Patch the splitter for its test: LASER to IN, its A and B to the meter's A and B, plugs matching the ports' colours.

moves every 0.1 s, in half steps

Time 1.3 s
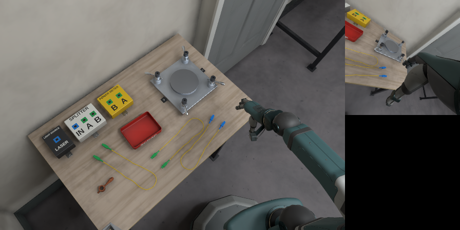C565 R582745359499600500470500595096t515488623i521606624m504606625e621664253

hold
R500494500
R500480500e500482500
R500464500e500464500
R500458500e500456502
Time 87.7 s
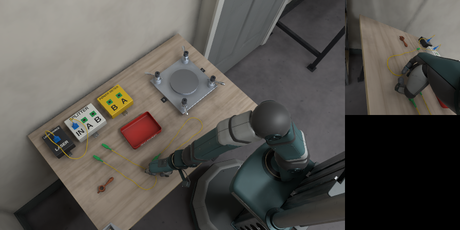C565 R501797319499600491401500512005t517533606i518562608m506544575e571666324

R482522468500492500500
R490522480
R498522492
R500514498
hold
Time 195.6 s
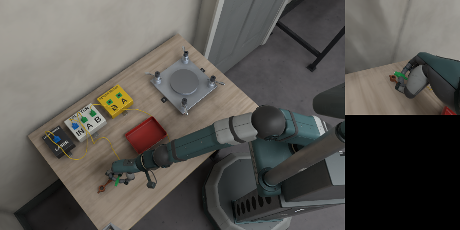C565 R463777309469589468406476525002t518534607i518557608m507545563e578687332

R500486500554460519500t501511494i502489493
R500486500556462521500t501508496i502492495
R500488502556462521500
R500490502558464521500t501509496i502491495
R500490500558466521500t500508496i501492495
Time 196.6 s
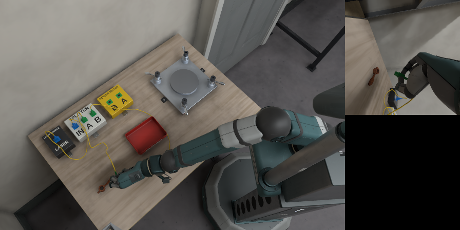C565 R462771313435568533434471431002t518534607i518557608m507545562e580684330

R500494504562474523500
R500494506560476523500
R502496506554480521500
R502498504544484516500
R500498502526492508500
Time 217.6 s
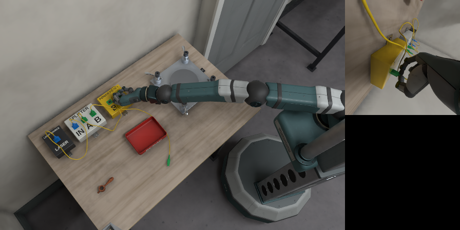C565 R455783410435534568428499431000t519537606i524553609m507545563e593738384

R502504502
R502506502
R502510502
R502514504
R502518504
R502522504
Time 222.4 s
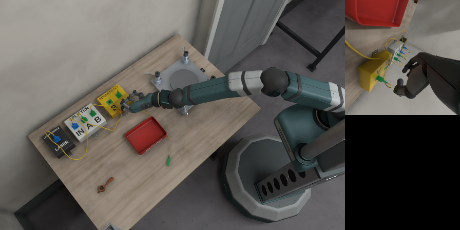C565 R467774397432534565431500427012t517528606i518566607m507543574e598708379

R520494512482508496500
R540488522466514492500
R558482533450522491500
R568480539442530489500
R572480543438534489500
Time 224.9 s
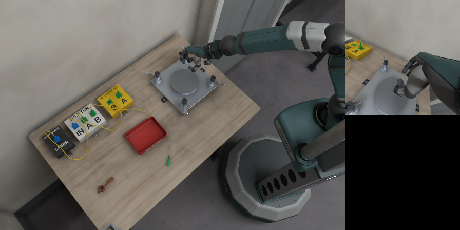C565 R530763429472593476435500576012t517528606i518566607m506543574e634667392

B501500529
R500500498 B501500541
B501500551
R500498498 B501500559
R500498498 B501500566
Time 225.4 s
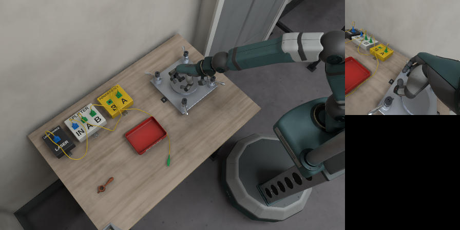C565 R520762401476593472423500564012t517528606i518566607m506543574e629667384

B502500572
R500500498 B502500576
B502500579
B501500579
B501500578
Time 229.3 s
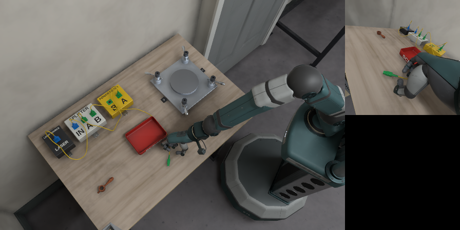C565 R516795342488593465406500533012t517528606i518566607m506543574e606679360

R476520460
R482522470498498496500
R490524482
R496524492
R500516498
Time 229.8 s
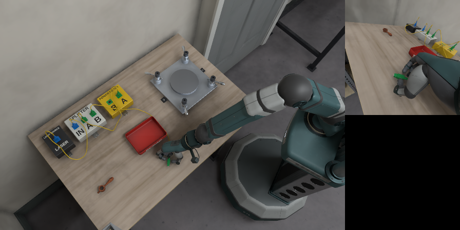C565 R513801335492593464405504531012t517528606i518566607m506543574e601685357

hold
hold
Rt500505500i500496501
hold
Ri500495500
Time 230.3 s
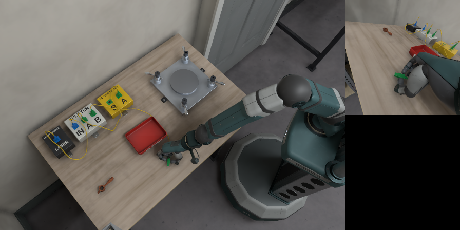C565 R513802335492593464405504531006t517532606i518563608m507543574e601685357

Ri500495500
R502502500t500501500i500495500
Rt500502500i500495500
Rt500503500i500495500
Rt500501499i500497499
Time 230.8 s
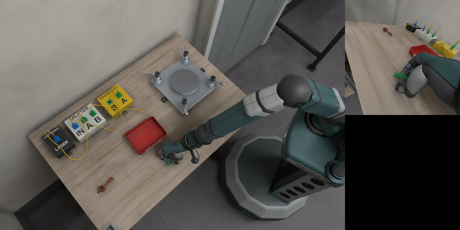C565 R513802335492593464405504531002t517534607i518558608m507543574e601685357

R500502500t501508495i502492495m500500497
Rt502514491i503486490
R500498500t502516491i503485490m500500497
R500478500t501513493i502487492m500500497
R500458500t500509496i501490495m500500497
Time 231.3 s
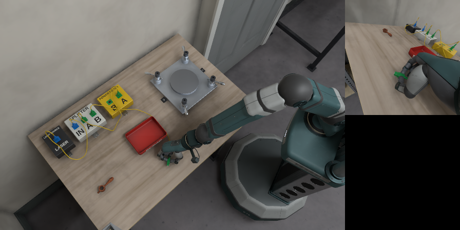C565 R513799335492593464405504531001t519535606i520557608m507544570e602684357

R500446500t500507497i501492496m500500497
R500450500m500500497
R500470500m500500497
R500488500
Rm500500497
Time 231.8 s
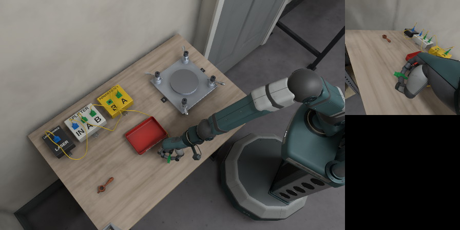C565 R513791335492593464405504531001t518535606i520557608m507544566e606679358

hold
hold
R498466502502498502500m500501498
R494434506508492506500
R484432516520478514500
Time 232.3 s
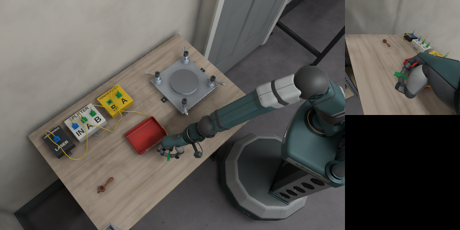C565 R512782336491594467404500527001t518535606i520557608m507545563e610676359

R472454524534464522500
R464474528542458528500
R466484530546458530500t501509496i501490494
R466488530548460530500t501511495i501488493
R466492532550462529500t501512494i501487492
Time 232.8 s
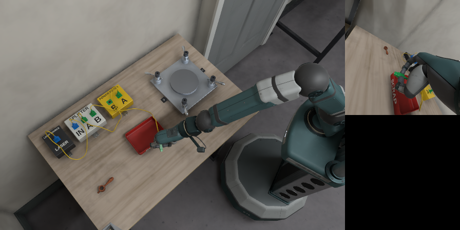C565 R502776345472596500405472484001t518535606i520556608m507545562e610675361

R466492532552466529500t501514492i501486490
R468492530554468529500t501516491i502484489
R468494530556470529500t502517490
R468496532558472529500
R468496534558474529500
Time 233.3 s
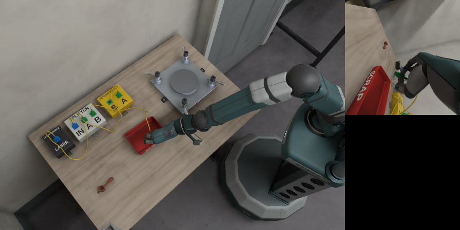C565 R492773354444576533424469442001t519535606i519557608m507545562e606679362

R466496534558478529500
R454496544560482529500
R441496557558488527500
R435496567544496518500
R431494571528502510500
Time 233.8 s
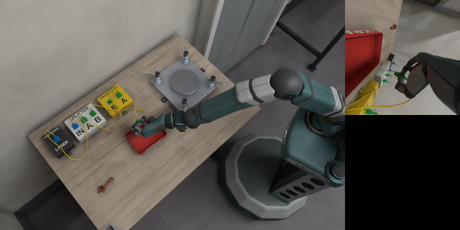C565 R476771369426541554437487424001t519535606i519557608m507545562e598688365

R429492573516506506500
R429494575508508504500
R429494575502510502500
R429494573500510500500
R433498569500510500500
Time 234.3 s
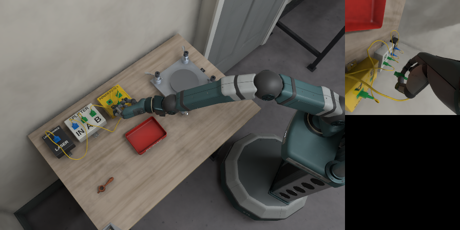C565 R457769389430535562431490429001t519535606i519557608m507545562e590703372

R439502561500508500500
R449510551498506500500
R460520540498506500500
R472526526
R484526514t501518489i503483488
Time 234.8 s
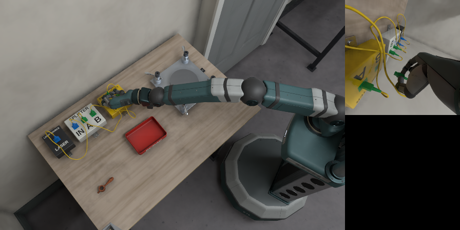C565 R446774401434536566427490432001t519535606i519557608m507545562e584723377

R494516506t501516491i503484490
Rt501512494i502488493m500501499
Rt500509496i502491495
hold
Rm500500501
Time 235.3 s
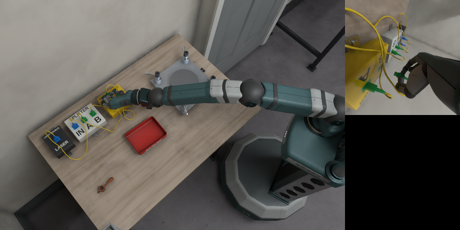C565 R446775401434536566427490432001t518535607i520557608m507546562e583726378

hold
hold
hold
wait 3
R500518502502500498500
R500538502506498496500
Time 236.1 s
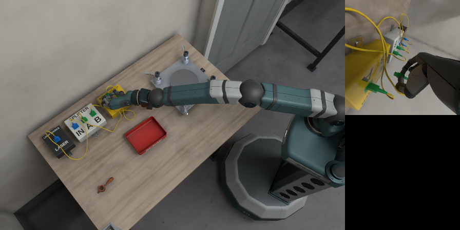C565 R446777401434536566427491432001t518535607i520557608m507545563e583727378

R500544500506498494500
R502534498504498496500
R502522500504498498500
R502516500502500498500
R500510500500500498500
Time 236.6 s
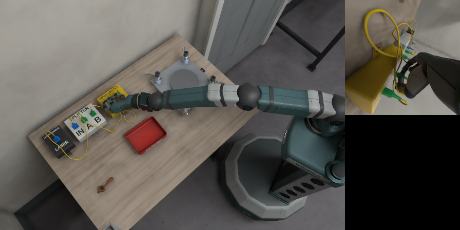C565 R446785401434536566428496431001t518535607i520557608m507545563e583733378

R500506500
R500504500
R500504500
hold
R498504498
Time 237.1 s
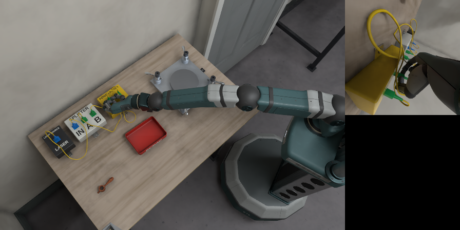C565 R446786401434536566428496431001t518535606i520557608m507545563e583734378

hold
R498504498t501509495i501490494
Rt501511494i501488493
R498504500t502513493i502487492
R498504498t502515492i501485491
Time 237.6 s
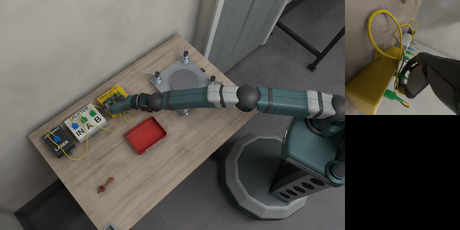C565 R445786401434536566428496431002t517534606i518557609m507545563e583736378

R500504498t503517491i503484490
Rt503518489i504482488
R500504500
Rt503519489
R500504502
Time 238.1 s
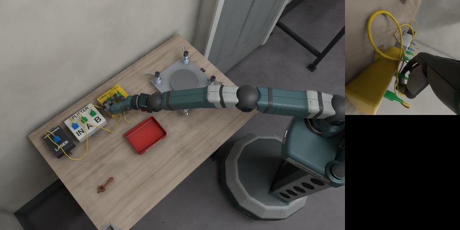C565 R445786401434536566428496431001t516535606i519557609m507545563e583736378

hold
hold
R500504500
R498502500
hold
R498504500
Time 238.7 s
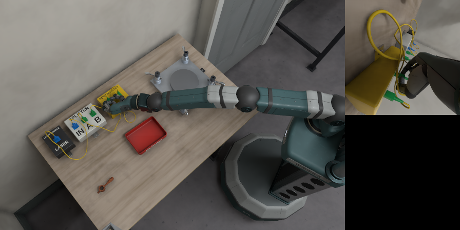C565 R445786401434536566428496431001t516535606i519557609m507545563e583736378

hold
R500504498
hold
R500504500
R500502502
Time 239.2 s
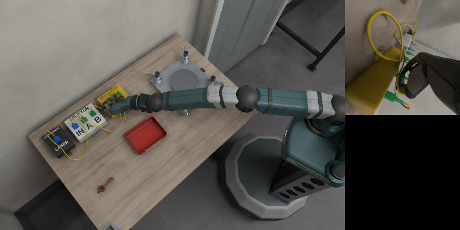C565 R445786400434536566428496431001t516535607i519557609m507545563e583737377

hold
hold
R502502502498500504500t505525483i506476481
R502502502494502508500t505527481i506475479
R502504504492502508500i506474479
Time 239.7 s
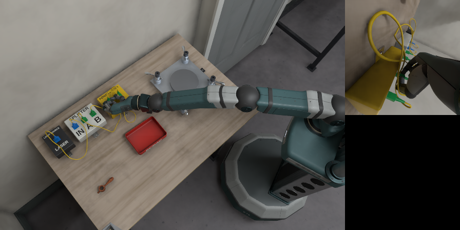C565 R445786401433535566428491432001t516535607i518557609m507545563e583736378

R502506504494502508500t505527480
R502508502496502506500i506474478
R502510500t505528480
R500510502
R500510502
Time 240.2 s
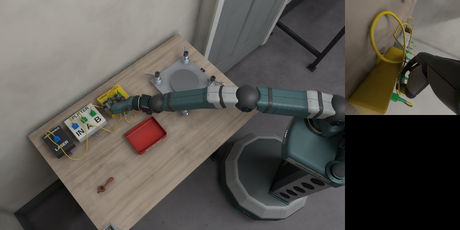C565 R446787401433534565427487432001t516535607i519557609m507545563e583736378

R500512502
hold
R500512502500500498500
hold
hold
R500508500t505525483i506475481
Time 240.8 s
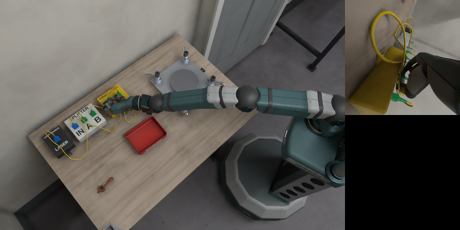C565 R446787401433535565427487432001t516535607i519557609m507545563e583737378

R500506500t504523485i505477483
R500504502t503517490i503483488m500499502
R500502502t502505496i501496495m500498507
Rt501496500i499506498m500500508
R500500500t501494501i499508498m500499509
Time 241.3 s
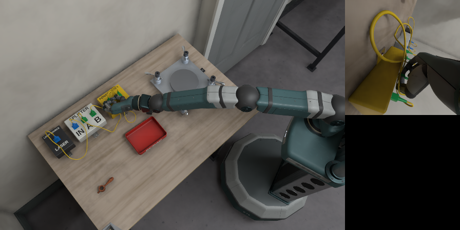C565 R446787401433535565427488432001t517535606i518558608m507544568e583736378

R500498500t501493502i499508499m500500502
R500494500t500496500i499504500m500500502
R500488502504498494500t500499499i500500501m500500502
R500482502510498490500
R500478500512496488500t500502499i500499500
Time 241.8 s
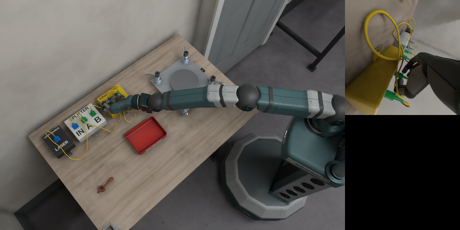C565 R446785401434535566428493431009t518530606i518565608m507544574e583734378

R500482500510496488500t500505498i500497498m500500498
R500488500506498492500t500505498m500500497
Rt500503499m500500497
Rt500496501i500502501m500500502
hold
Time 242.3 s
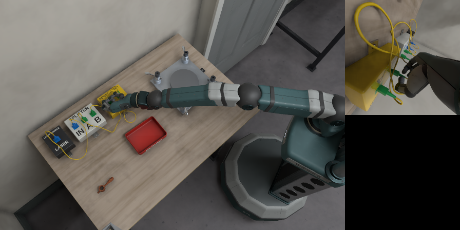C565 R446782401435536567429500430004t518534605i518562606m507543572e583732378

hold
hold
hold
Rt500504500i500495500
R500502500
R498504500
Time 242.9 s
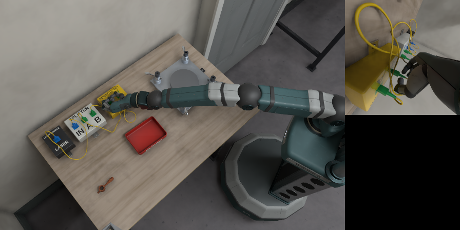C565 R446783401435536567429500430005t518532606i518561608m507544574e583732378

Rt500502500i501495500
R500502500t500502500
Ri501495500
R500502502t500503500i500495500
Ri500495500
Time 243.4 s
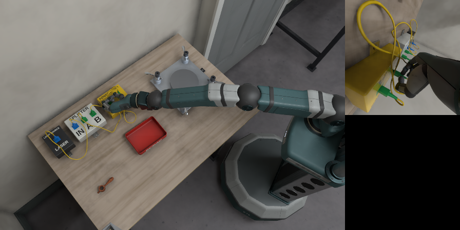C565 R445783401435536567429500430000t518535606i519555608m507544574e583734378

R500506502t500499500i499500500
R500510502t501502498i501497498m500500499
R500514502t501505498i501495497m500500497
R500516500t501507497i502493496
R500520500t500505498i501494497m500500497
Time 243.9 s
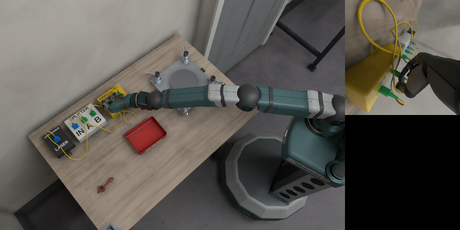C565 R445783401434535567429500430000t518537605i519553607m507544572e583735378

R500524500t500502499i500497499m500500497
R502528500t500503499i500496498m500500497
R502524502i501495498m500500497
Rt501504498m500500497
R502522502
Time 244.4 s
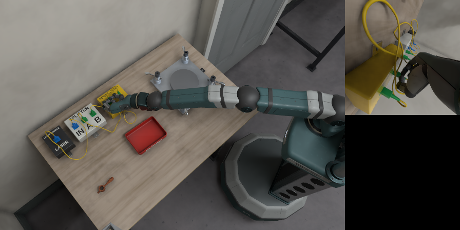C565 R445784401434535567429499430000t517538605i519553607m507544567e583737378

R502514502t501505497i501494497m500500497
R502506502
R500498502
R500494502t501506497i501493496m500501498
R500492502
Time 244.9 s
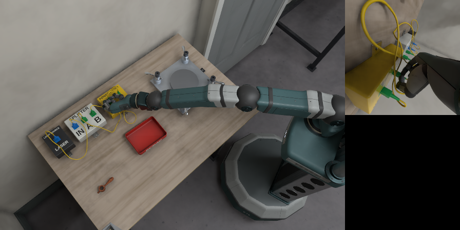C565 R445784401435536567429500430000t518538605i519553607m507544564e583735378

Rt500505498i501494497
Rt500503499i501496498
Rt500502499i501497499
R502494500t500503499i501496499m500500501
Rt500504498i501495498
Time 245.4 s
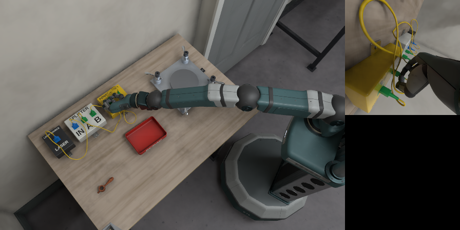C565 R445784401435535567429500430000t519538606i520553608m507545563e583734378

Rt500505498i501494497m499500500
Rt500506497i501493496m500500499
Rt500507497
hold
Ri501492495
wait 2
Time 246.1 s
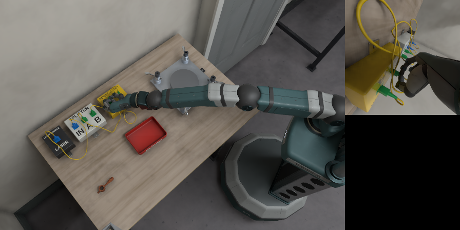C565 R445783401435535567429500430000t519538606i523553609m507545563e583734378

hold
R502510500
R502514500
R504518500
R504522498
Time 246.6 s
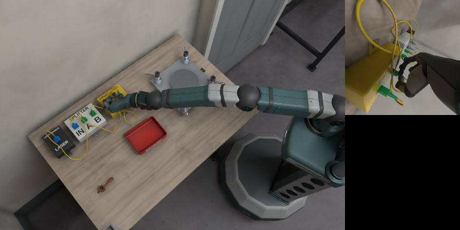C565 R445783401434535567428499430000t519538606i525553609m507545563e583735378

R504524500
R504528500
R504530500
R504534500
hold
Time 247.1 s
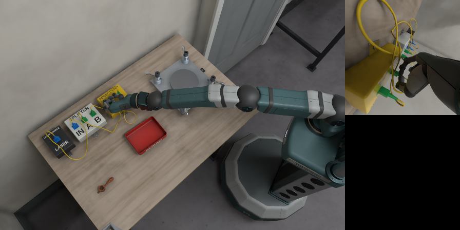C565 R445783401434534567429498430000t519537606i524553609m507545563e583736378

R504534502
R504536502
hold
hold
R504526500
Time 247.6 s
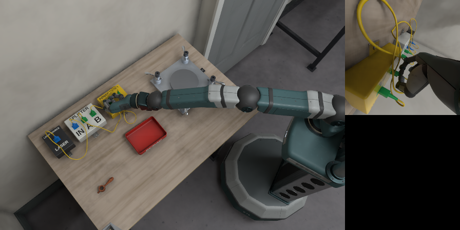C565 R445783401434534567429498430000t518537606i524553609m507545563e583736378

R504518502
R502510502
R502504502
R502500502
R502498502
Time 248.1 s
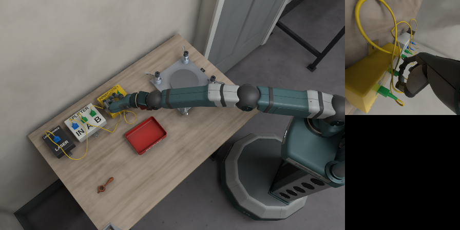C565 R445783401435536567428500430000t519538606i525553609m507545563e583734378

R502496502
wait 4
R502496500
hold
hold
R502498500t499506497i495492494m500500501
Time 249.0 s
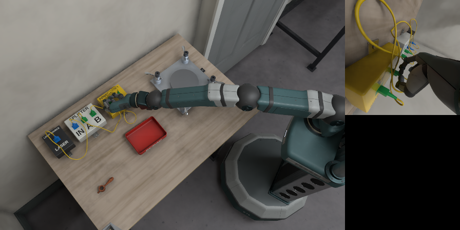C565 R445783401435536567429500430000t519538606i525553610m507545563e583734378

Rt499500499i494500497m500499505
R500498500t499494500i496508498m499501507
R500498498t499492502i499511500m499499509
R514494486t499492502i499510500
R526486472500496500500t499494500i499506500m500499504
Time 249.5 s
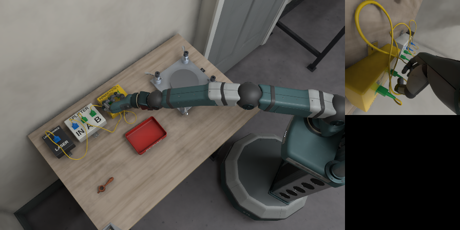C565 R447782400434535566429500430008t518531607i518563607m506543573e583731377

R534480464500496500500t499488500i498512500m500500502
R536480464500496498500t499489501
R540472460500496498500
R546464452500494500500t500497499
R549458446500494500500
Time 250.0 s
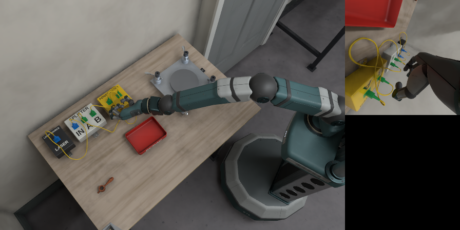C565 R458774388431535563433500426025t517519607i516574608m506544574e587709373

R551456445498494500500t500500499
R549458448498494500500
R542464452500494498500
R524478472500496498500
R508492490
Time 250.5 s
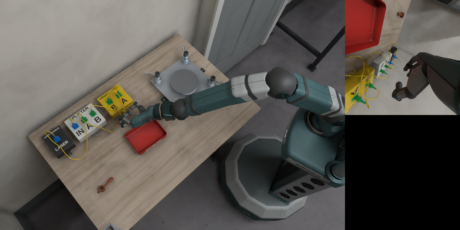C565 R468765376428536559437500423025t517519607i516574608m506544574e595692368

R500500500500500500500
hold
hold
hold
hold
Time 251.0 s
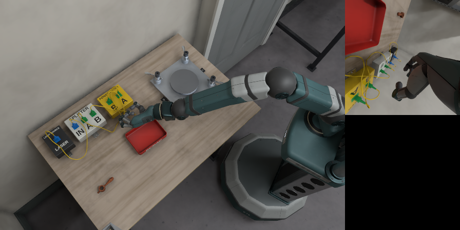C565 R468765376428536559437500423025t517519607i516574608m506544574e595692368

hold
hold
hold
hold
hold
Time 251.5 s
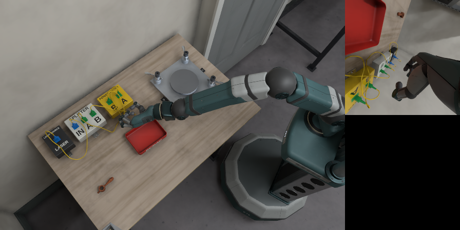C565 R468765377428536559437500423025t517519607i516574608m506544574e595692368

done
